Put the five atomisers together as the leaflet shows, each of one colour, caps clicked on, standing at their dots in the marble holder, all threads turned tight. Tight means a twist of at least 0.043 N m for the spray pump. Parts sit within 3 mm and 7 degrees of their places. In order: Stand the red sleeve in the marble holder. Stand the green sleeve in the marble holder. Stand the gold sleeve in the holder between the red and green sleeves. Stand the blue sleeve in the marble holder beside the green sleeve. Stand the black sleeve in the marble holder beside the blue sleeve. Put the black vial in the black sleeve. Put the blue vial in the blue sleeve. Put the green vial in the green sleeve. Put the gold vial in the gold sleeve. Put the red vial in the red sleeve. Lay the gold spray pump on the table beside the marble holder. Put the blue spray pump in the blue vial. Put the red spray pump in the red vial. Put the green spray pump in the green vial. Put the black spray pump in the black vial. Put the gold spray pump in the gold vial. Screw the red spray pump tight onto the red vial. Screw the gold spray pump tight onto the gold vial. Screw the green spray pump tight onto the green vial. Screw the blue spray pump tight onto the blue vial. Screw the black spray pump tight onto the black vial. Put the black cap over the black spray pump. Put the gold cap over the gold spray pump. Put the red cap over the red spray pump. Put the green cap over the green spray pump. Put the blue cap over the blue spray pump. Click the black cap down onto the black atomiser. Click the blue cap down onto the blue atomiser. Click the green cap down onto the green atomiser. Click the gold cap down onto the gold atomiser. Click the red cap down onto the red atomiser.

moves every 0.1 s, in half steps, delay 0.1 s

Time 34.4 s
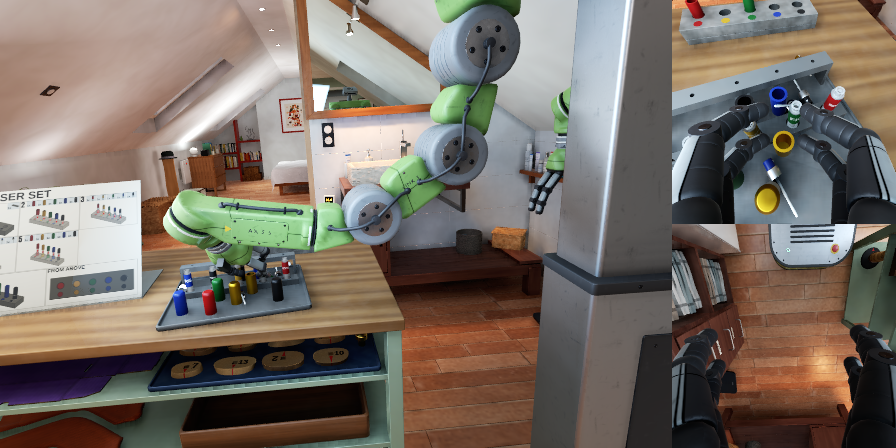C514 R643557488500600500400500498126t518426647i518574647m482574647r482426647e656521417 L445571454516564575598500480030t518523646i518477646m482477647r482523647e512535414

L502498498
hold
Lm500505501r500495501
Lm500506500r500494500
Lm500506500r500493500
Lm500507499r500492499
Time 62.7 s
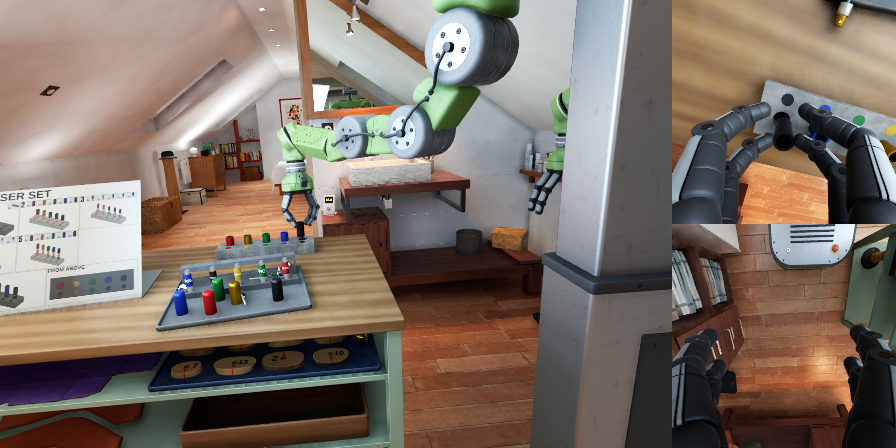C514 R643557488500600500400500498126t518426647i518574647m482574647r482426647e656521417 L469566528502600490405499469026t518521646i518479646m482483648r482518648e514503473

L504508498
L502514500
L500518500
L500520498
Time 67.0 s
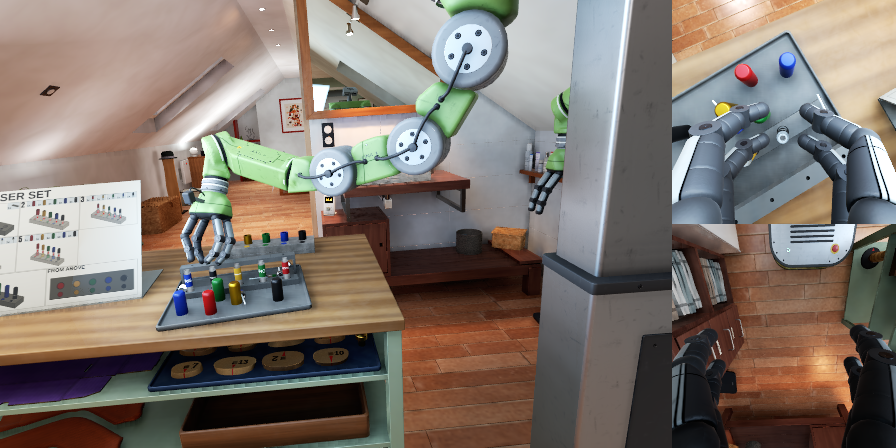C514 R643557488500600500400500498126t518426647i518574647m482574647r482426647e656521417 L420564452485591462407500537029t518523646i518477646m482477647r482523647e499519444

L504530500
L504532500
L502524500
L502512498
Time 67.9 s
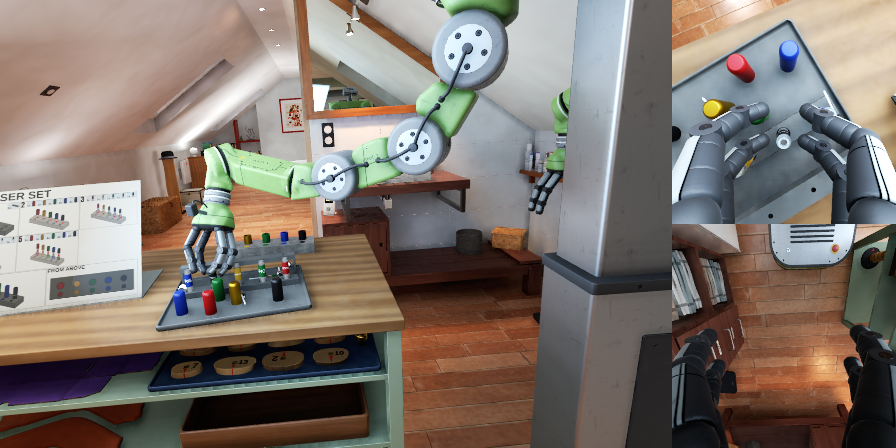C514 R643557488500600500400500498126t518426647i518574647m482574647r482426647e656521417 L421571452485591462407500537029t518523646i518477646m482477647r482523647e500521444

Lm500506500r500493500
Lm500507499r500493499
Lm500507499r500492499
Lm500507498r500492498
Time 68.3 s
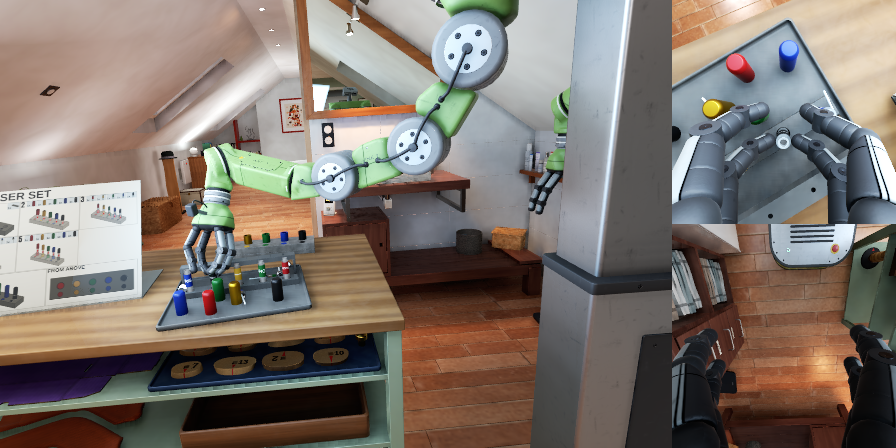C514 R643557488500600500400500498126t518426647i518574647m482574647r482426647e656521417 L420571452485591462407500537029t518523646i518477646m482485647r482515647e500521444

Lm500507498r500492498
Lm500508498r500492497
hold
Lr500493498
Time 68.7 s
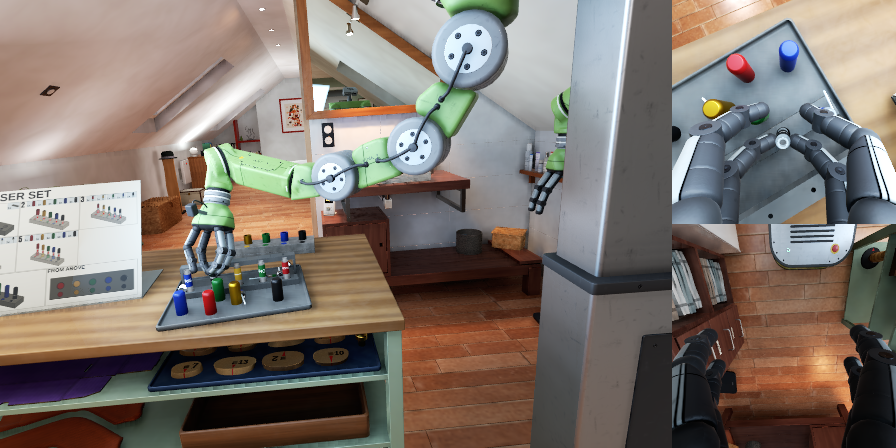C514 R643557488500600500400500498126t518426647i518574647m482574647r482426647e656521417 L420571452485591462407500537029t518523646i518477646m482486647r482513647e500521444

hold
hold
L502480498
L504460500
L506442506502502500500
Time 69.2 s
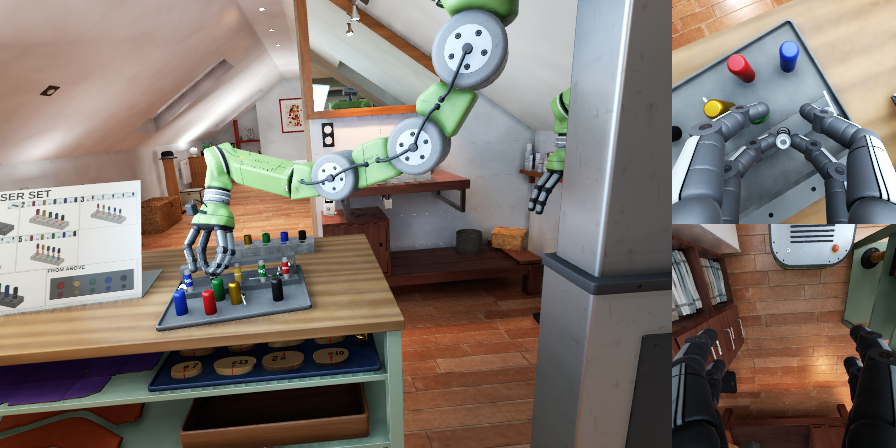C514 R643557488500600500400500498126t518426647i518574647m482574647r482426647e656521417 L421569452485591462407500537029t518523646i518477646m482486647r482513647e500521444

L512436514502506498500
L525436537500510498500
L538444561500512500500
L550458583500514500500
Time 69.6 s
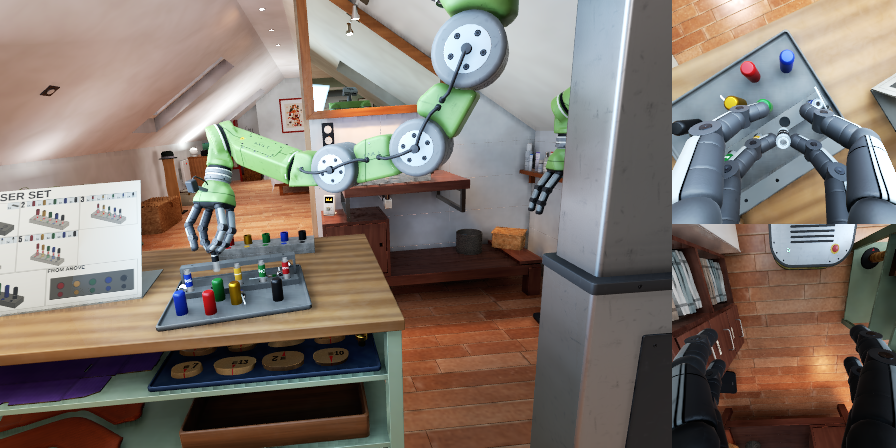C514 R643557488500600500400500498126t518426647i518574647m482574647r482426647e656521417 L424555458483592464409500542029t518523646i518477646m482486647r482513647e502516447

L557468597500516498500
L561476602500520498500
L563480604502520498500
L563484604502520498500
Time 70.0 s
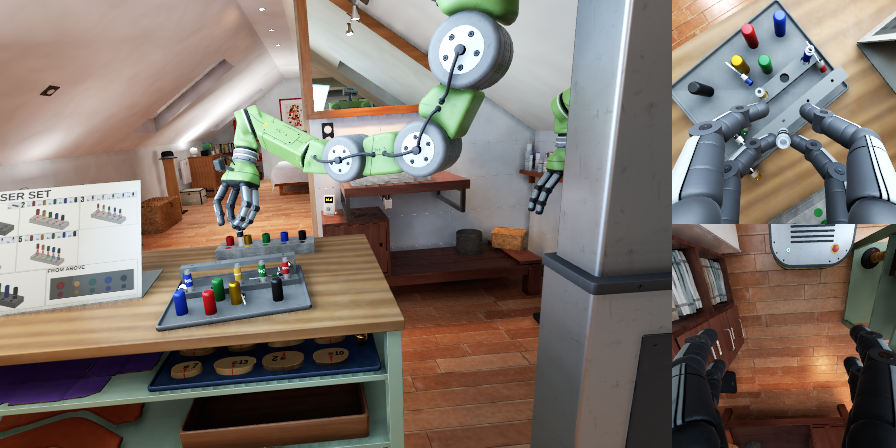C514 R644557488500600500400500498126t518426647i518574647m482574647r482426647e656521417 L435549477479592466415500553029t518523646i518477646m482486647r482513647e507513454

L561484602500520498500
L563484602500520500500
L563486602500520500500
L559488597500518500500
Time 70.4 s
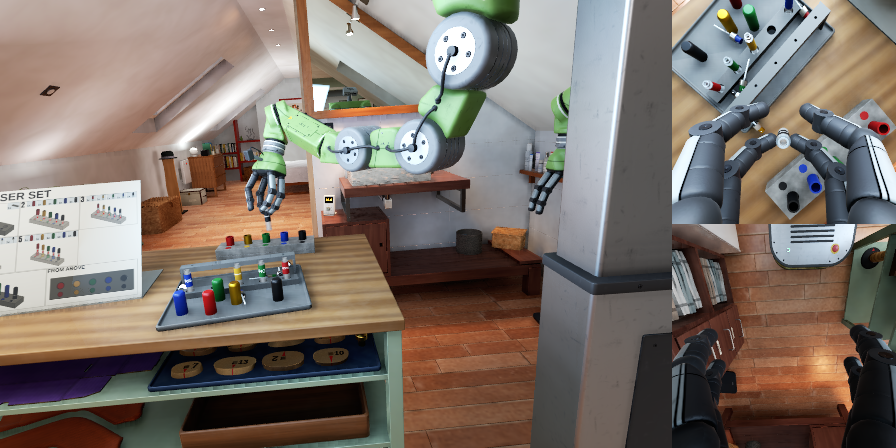C514 R643557488500600500400500498126t518426647i518574647m482574647r482426647e656521417 L448546500475592469424501565029t518523646i518477646m482486647r482513647e514509465

L552492589502516500500
L548502577502514500500
L544512569500512500500
L533524553500510500500
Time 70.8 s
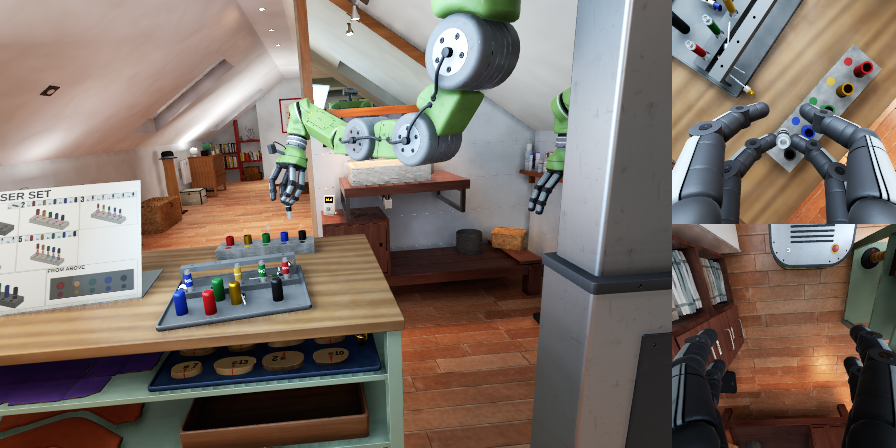C514 R644557488500600500400500498126t518426647i518574647m482574647r482426647e656521417 L459545520471592472433501574029t518523646i518477646m482486647r482513647e519505475

L525534539502508500500
L515538522502506500500
L506536508
L502520500500502500500
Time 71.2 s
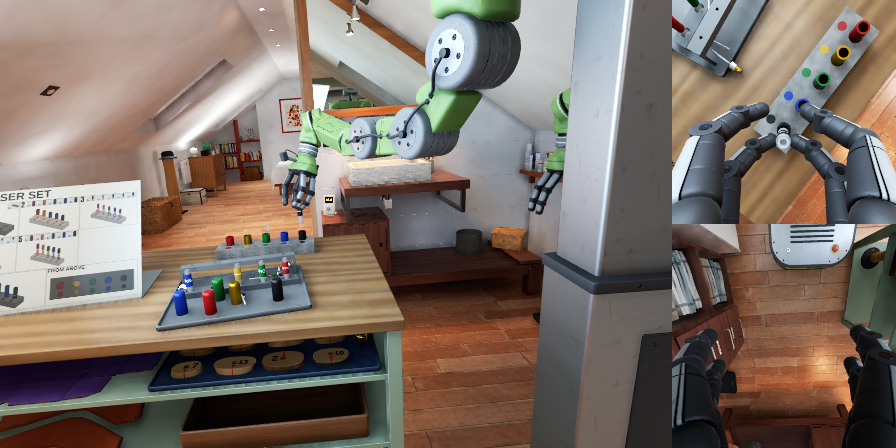C514 R643557488500600500400500498126t518426647i518574647m482574647r482426647e656521417 L465554530469591474438502578029t518523646i518477646m482486647r482513647e522506480

hold
L502498496
hold
L504498498502500502500
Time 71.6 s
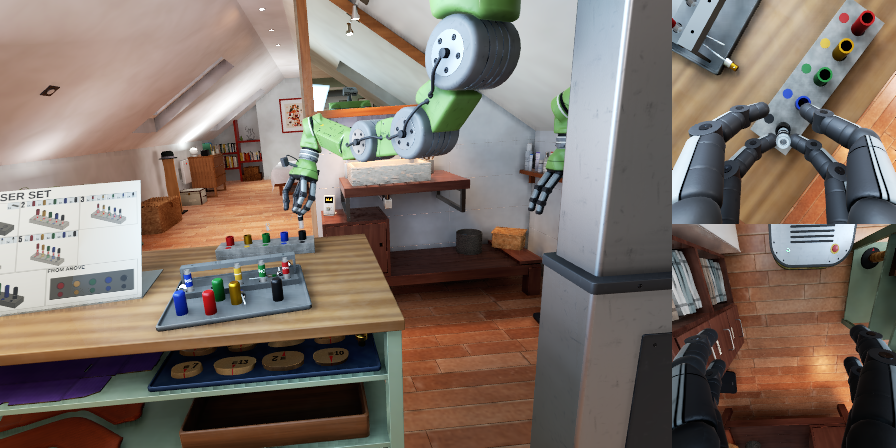C514 R643557488500600500400500498126t518426647i518574647m482574647r482426647e656521417 L465556530469591474438502578029t518523646i518477646m482486647r482513647e522507480

L506502496502500504500
L506508494502500506500
L506512496
L504512498
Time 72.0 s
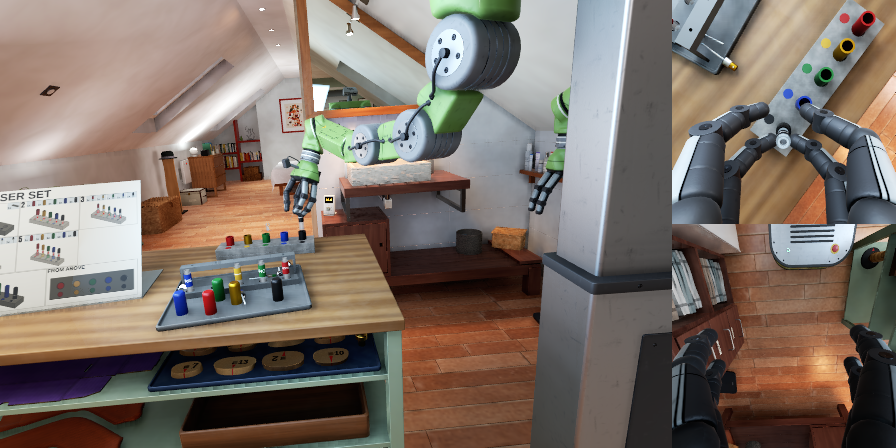C514 R643557488500600500400500498126t518426647i518574647m482574647r482426647e656521417 L465557530467591475438499578029t518523646i518477646m482486647r482513647e523509478

L502522498
L502532498
L502536498
L500534498
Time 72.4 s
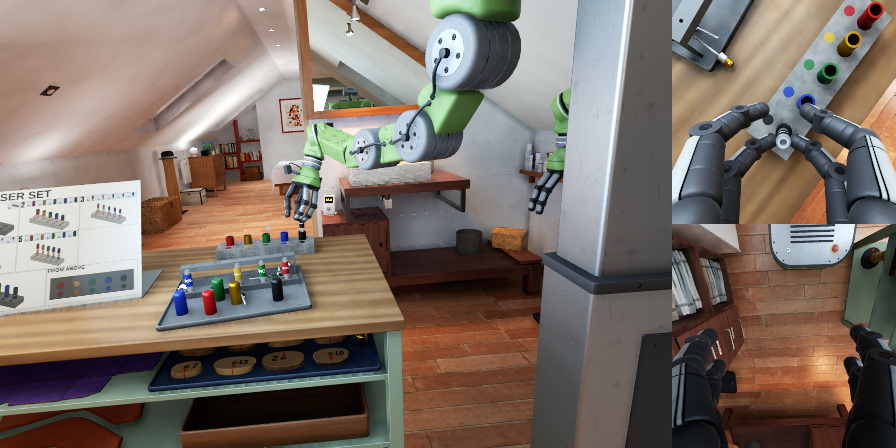C514 R643557488500600500400500498126t518426647i518574647m482574647r482426647e656521417 L465562530467591475438499578029t518523646i518477646m482486647r482513647e524511478

L502524498
L502512498
hold
hold
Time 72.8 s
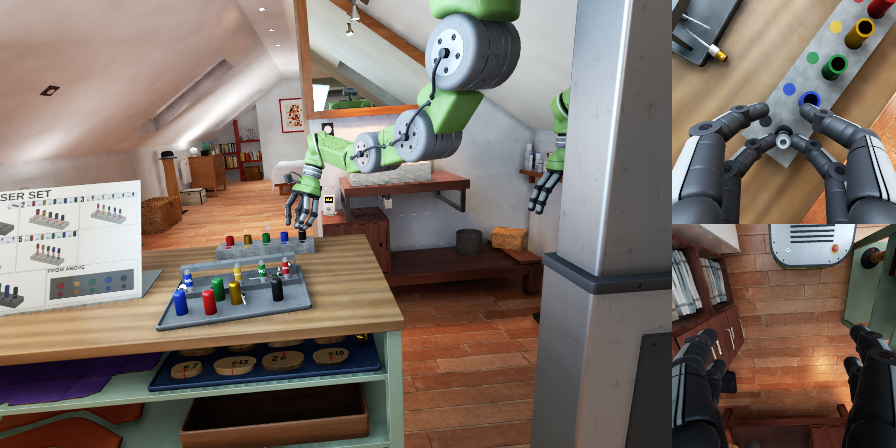C514 R643557488500600500400500498126t518426647i518574647m482574647r482426647e656521417 L465568530467591475438499578029t518523646i518477646m482486647r482513647e524513478

hold
Lm500506498r500495498
Lm500502499r500498499
Li500499500m500499500r500501500
Lt500502500i500498500m500498500r500501500
Lt500503500i500497500m500498500r500502500
Lt500504500i500497500m500498500r500502500
Lt500503500i500497500m500497500r500504500
